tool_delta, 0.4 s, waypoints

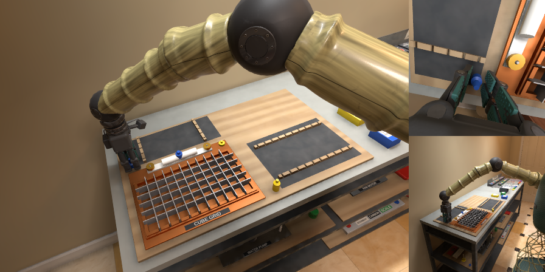R -300 596 541, -1 100 0, 32 0 -95, 30. Base. Camera 1490, -6 68 73, 100 9 0

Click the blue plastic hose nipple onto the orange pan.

R500500501500500500470 B500500500
